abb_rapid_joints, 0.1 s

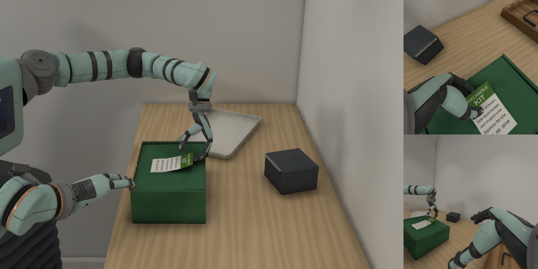R joints 49 52 -13 95 128 -73 25, 528 -153 1104, -18 72 -67, 77 53 36, 81, tips 13 -11 103, 18 89 104, 3 90 105. L joints 63 71 -48 89 129 -96 89, 511 270 984, -45 -56 -69, -75 -19 64, 29, tips 12 -19 104, 18 -60 105, 3 -61 105. Torso joints 242. Base. Camera 1015 -854 1627, -34 83 -43, 92 38 0
T_ROB_R: MoveAbsJ [49.1,52.3,-13.2,95.4,128.3,-73.4,24.6], vmax, fine, tool0;
T_ROB_R: g_MoveTo 80.6;
T_ROB_R: Set_thumb [13.1,-10.6,103.0];
T_ROB_R: Set_index [17.8,89.2,104.2];
T_ROB_R: Set_middle [2.9,89.6,105.0];
T_ROB_L: MoveAbsJ [63.3,71.5,-47.5,89.3,128.9,-96.0,88.9], vmax, fine, tool0;
T_ROB_L: g_MoveTo 29.0;
T_ROB_L: Set_thumb [12.5,-19.2,104.4];
T_ROB_L: Set_index [17.6,-60.3,105.1];
T_ROB_L: Set_middle [3.4,-61.4,104.9];
Set_torso [241.5];
Set_base [0.0,0.0,0.0];

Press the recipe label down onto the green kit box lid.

T_ROB_R: MoveAbsJ [49.1,52.3,-13.3,95.4,128.3,-73.4,24.6], vmax, fine, tool0;
T_ROB_R: Set_thumb [13.0,-11.7,103.2];
T_ROB_R: Set_index [17.7,89.0,104.8];
T_ROB_R: Set_middle [2.8,89.6,105.4];
T_ROB_L: MoveAbsJ [64.6,69.7,-47.9,85.0,129.2,-97.4,87.1], vmax, fine, tool0;
T_ROB_L: g_MoveTo 29.7;
T_ROB_L: Set_thumb [12.5,-19.0,104.4];
T_ROB_L: Set_index [17.5,-59.8,105.0];
T_ROB_L: Set_middle [3.4,-62.0,105.9];
Set_base [-0.1,0.0,0.0];
